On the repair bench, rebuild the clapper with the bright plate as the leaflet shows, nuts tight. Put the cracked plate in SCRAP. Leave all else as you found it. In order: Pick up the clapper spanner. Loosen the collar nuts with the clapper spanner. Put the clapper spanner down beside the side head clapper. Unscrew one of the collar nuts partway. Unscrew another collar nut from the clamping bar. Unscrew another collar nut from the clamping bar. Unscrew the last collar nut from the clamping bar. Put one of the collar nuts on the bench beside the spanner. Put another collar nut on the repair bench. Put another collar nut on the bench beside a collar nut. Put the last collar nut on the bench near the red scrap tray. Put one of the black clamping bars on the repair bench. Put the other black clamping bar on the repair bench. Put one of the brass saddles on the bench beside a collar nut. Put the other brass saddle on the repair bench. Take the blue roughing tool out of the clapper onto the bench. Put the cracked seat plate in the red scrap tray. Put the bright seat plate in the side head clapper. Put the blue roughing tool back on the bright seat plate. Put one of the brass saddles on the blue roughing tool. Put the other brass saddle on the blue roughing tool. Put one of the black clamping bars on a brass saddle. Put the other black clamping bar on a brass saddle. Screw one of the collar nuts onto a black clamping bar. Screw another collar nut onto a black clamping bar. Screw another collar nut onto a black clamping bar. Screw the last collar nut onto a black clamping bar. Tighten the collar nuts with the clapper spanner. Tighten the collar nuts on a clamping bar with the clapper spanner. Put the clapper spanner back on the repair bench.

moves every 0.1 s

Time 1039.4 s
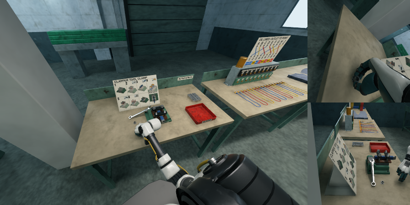C540 R478675356505597523403500523013t514530624i524560625m506558625r490543556l478542551e530635270

Rt500496500i500504500m500504500
Rt501491500i500511500m500513500r500499502l500499501
Rt501491499i500513500r500498506l501498505
Rt501496500i500513500r500499505l500499504
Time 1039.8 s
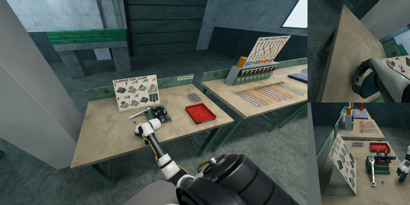C540 R478675356505597523403500523033t514522624i524569625m506570625r490541559l479540554e530635270

Ri500509500r500499503l501498504
R499496499r500500502l500499504
R499491499i500504501r500500502l501499504
R500480501i500499501r500500502
